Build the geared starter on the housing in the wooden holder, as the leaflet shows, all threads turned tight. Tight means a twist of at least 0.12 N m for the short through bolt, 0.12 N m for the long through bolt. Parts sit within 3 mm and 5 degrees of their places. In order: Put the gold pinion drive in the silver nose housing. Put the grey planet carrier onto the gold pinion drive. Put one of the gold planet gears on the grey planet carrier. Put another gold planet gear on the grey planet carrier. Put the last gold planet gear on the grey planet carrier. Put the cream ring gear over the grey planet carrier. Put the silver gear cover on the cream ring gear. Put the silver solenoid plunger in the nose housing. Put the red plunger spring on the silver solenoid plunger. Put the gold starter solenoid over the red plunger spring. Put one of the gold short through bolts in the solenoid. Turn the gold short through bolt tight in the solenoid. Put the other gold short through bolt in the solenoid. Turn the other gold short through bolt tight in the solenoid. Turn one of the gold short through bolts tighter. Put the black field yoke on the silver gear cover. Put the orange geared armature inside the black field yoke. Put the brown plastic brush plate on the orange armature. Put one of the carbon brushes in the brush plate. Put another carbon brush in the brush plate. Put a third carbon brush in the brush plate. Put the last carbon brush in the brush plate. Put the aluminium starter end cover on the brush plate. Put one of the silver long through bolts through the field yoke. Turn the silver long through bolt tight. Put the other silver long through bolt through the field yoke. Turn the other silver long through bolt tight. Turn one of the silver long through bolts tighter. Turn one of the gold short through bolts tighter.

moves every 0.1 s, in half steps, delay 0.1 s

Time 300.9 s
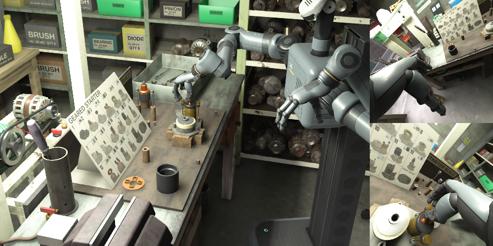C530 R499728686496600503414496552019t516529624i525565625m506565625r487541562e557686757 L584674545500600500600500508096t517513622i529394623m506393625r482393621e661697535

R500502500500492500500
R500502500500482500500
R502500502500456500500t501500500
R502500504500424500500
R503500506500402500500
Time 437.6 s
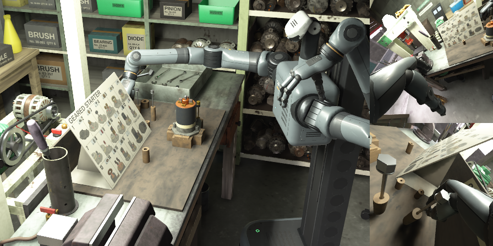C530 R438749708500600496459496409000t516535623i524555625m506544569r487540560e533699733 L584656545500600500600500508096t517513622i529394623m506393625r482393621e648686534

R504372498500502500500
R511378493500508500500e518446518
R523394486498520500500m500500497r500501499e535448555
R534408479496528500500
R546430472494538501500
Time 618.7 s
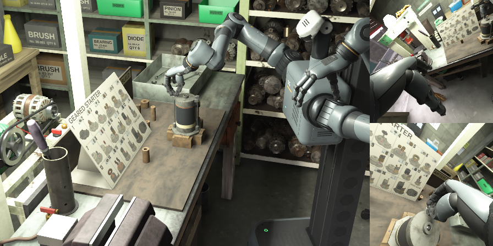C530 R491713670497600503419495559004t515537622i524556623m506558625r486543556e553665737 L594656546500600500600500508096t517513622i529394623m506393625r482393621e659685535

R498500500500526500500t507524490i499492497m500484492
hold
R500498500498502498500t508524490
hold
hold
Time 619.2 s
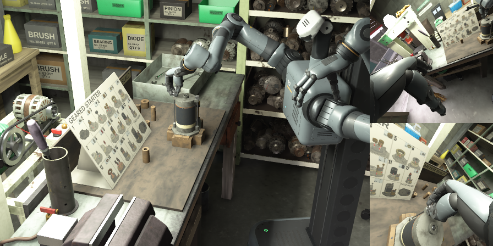C530 R490713670497600505434495575004t515537622i524556623m506558625r486543556e551663731 L594656546500600500600500508096t517513622i529394623m506393625r482393621e659685535

Rt506518493i499494498m500488494
Rt502506498i500498499m500496498
Rt500499500i500501500m500501500
Rt500499500i500501500
Rt500498500i500502500m500502500
Rt500498500i500502500m500502500
Rt500496500i500504500m500504500
Ri500504500m500504500
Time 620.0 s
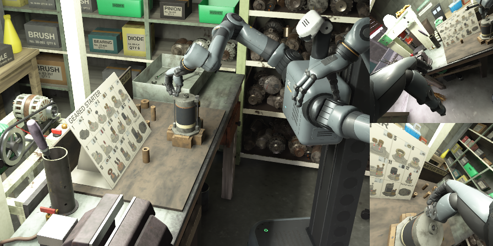C530 R490713670498600504434495575010t514534623i525559623m506561625r486543556e551663731 L594656546500600500600500508096t517513622i529394623m506393625r482393621e659685535

Rt500498500
Rt501499500r500499503
Rt502499501i500501501r500499505
Rt502498501i500501501m500500499r500499505
R500500500500498500500i500501501r500499505
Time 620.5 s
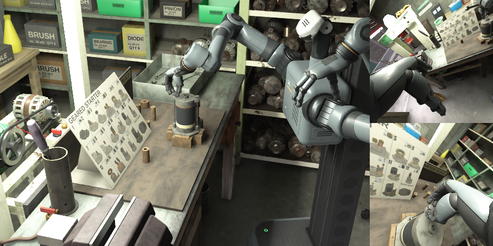C530 R490712670498600504434496575017t515531623i525563624m506565625r487542559e551663731 L594656546500600500600500508096t517513622i529394623m506393625r482393621e659685535

R500500500500488500500r500499505
R500502502500472500500r500499504
R502500504500444500500e525502552
R502500504500418500500t500499500
R504500504500406500500
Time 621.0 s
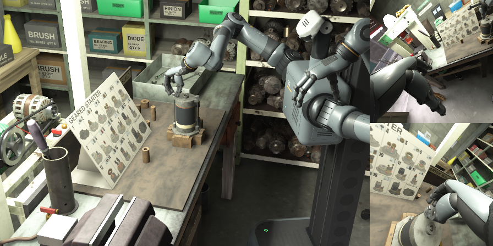C530 R490712670497600503419496559019t517530624i525564625m506565624r487541566e553664736 L594656546500600500600500508096t517513622i529394623m506393625r482393621e659686535

R502500504500402500500e548520582
R502500504498402500500
R502500504498402500500
R501500506500402500500
R499500506500404500500
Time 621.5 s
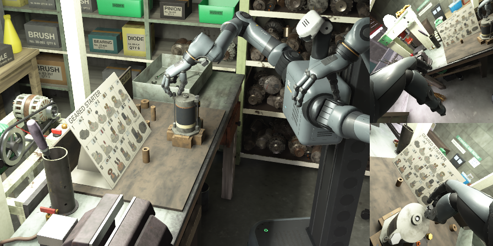C530 R491713671497600500403497475019t517529623i525564625m506565624r487541566e565669756 L594656546500600500600500508096t517513622i529394623m506393625r482393621e659686535

R498500504498406500500e505514512
R498500502498406500500
R496500502498404500500
R496500502498406500500
R498500500498422498500i500501500r500500501
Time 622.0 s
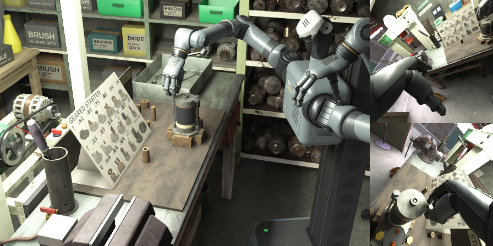C530 R491713672498600497458497409019t517529624i525564625m506565624r487541566e564675758 L594656546500600500600500508096t517513622i529394623m506393625r482393621e659686535

R500500500500446498500e465512467
R500498500500472500500
R502498500500490500500
hold
hold
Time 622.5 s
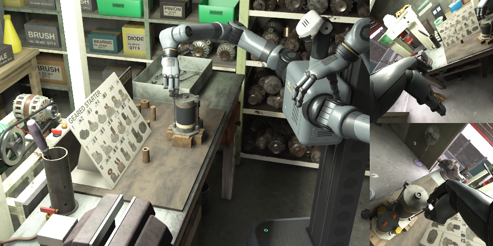C530 R491712672500600496500496400020t517529624i525565625m506565624r487541567e557678752 L594656546500600500600500508096t517513622i529394623m506393625r482393621e659686535

hold
hold
R500500500t500502500i500498500m500498500
Rt500505500i500495500m500496500
R500500500502500500500m500496500
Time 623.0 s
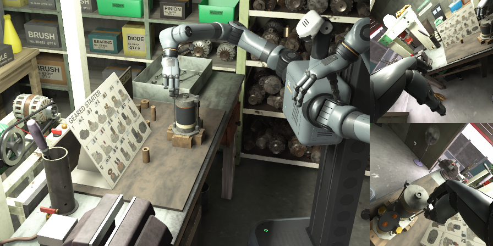C530 R491713672500600496500496400018t517530624i525564625m506564624r487541567e557678752 L594656546500600500600500508096t517513622i529394623m506393625r482393621e659685535

Rt500504500i499495500m500495500
R500500500t500504500i499495500m500495500
R500500502500502500500t500504500i499494500m500499500
R500500502498512500500t500501500i500498500m500499500
R500500502498524500500t501510497i500495498m500495498r500500499
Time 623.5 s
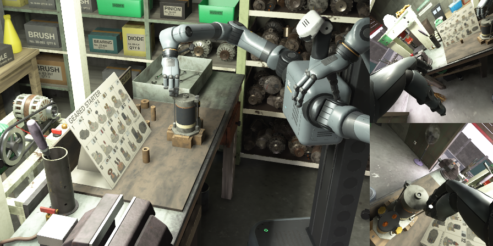C530 R491713672500600497498497400009t517535624i524558626m506560625r487541567e557678751 L594656546500600500600500508096t517513622i529394623m506393625r482393621e659685535

R500500500500540500500t502518493i499491496m500490496r500500497
R500498500500552500500t502521491i499489495m500489494
R500498500500558502500t502517493i499491496m500492495r500500497
R500498498500560502500t504518494i499490497m500490496r500500497e532474519
R498496498500560500500t505520492i499489496m500489495r500500497
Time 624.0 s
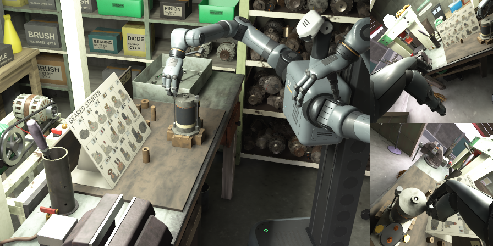C530 R491713671498600497457497410005t514537623i524556624m506559624r487541563e563675757 L594656546500600500600500508096t517513622i529394623m506393625r482393621e659685535

R498498500498560500500t507523491i499489496m500487495r500500497
R496498500498560502500t509526489i499489495m500486493r500500497
R496498500500560500500t510526489
R496498500500560500500t511526489i499490496r500501497
R496498500500560500500t512526489m500485493
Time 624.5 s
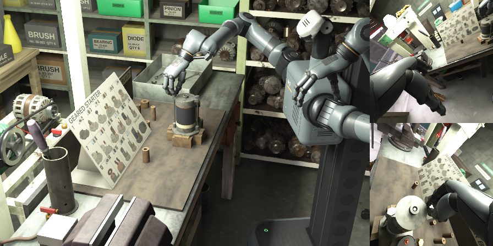C530 R492713671497600498417496445004t511537623i524554624m506559625r487541559e567671759 L595656546500600500600500508096t517513622i529394623m506393625r482393621e659685535

R496498502500554500500e490484481
R496498502500546500500t513527489r500501499
R496498502500528500500
Rt507526489m500483492
hold
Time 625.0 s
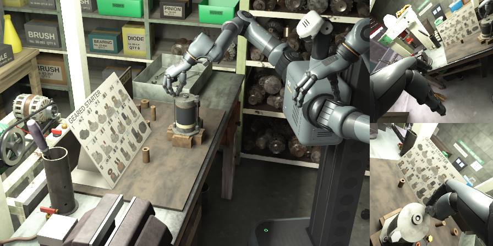C530 R491713670495600499402495479000t520539623i524551623m506559625r486542557e565668755 L594656546500600500600500508096t517513622i529394623m506393625r482393621e659686535

R497498506t503524489m500482491
Rt502518493i500495498m500486494
Rt501506498i500498499m500495498
Rt500499500i500501500m500501500
Ri500502500m500501500
Rt500499500i500502500m500502500
Rt500498499i500503500m500502499
Rt500494500i501508501m500505499r500499502
Rt499493500i501512501m500505499r500499505
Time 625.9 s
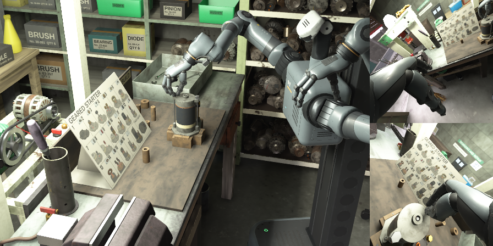C530 R491712670495600499402495479006t520536623i524554623m506563625r486542557e565668755 L594656546500600500600500508096t517513622i529394623m506393625r482393621e659686535

Rt498494501i501512501m500502500r500499505
Ri501507501r500499506
R502498500t498499500i500501501m500498500r500499505
R502486498m500499500r500499504
R500474500
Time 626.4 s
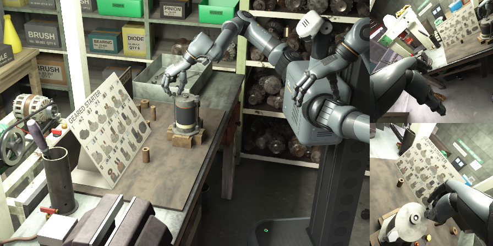C530 R491712671496600499402496479020t517529624i525566625m506565625r487540565e565668755 L594656546500600500600500508096t517513622i529394623m506393625r482393621e659686535

R500480500r500500501
Rr500500501
hold
hold
hold
R500500502500482500500
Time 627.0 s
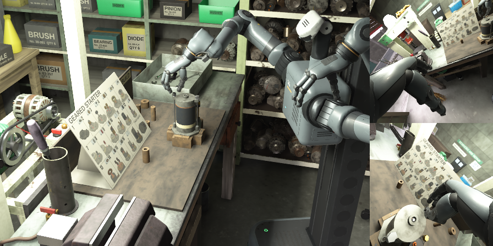C530 R491709671496600499402496479020t517529623i525565625m506565625r487540567e565667755 L594656546500600500600500508096t517513622i529394623m506393625r482393621e659686535

R500502502502464500500
R500502504500452500500
R500504502500442500500
R500502504500438500500
R500504502500438500500
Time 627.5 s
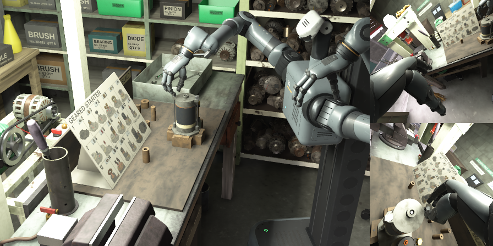C530 R491709671496600498418496443020t517529623i525565625m506565625r487540567e567670758 L594656546500600500600500508096t517513622i529394623m506393625r482393621e659686535

R498506502500440500500e492510499
R498508502500444500500
R500512502500460500500
R502516502500476500500
R502512500
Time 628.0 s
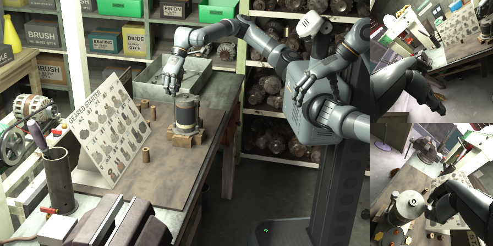C530 R491712672498600496452496412020t517529623i525565625m506565625r487540567e565673758 L594656546500600500600500508096t517513622i529394623m506393625r482393621e659685535

R500504500
hold
hold
Rt500502500i500497500m500497500
Rt500504500i499494500m500495500
Rm500495500
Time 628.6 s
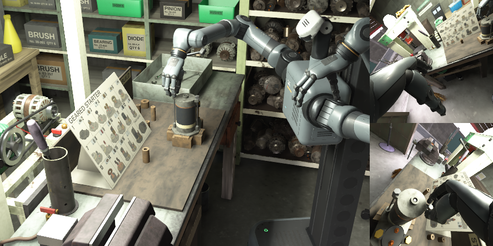C530 R491713672498600496454496411017t517530623i525563625m506563625r487540567e565674758 L594656546500600500600500508096t517513622i529394623m506393625r482393621e659685535

Rt500504500i499494500m500495500
Rt500503500i500499499m500499499
Rt500503500m500500499
Rt500499500i500498499m500498499
Rt501509497i499492498m500493498r500500499
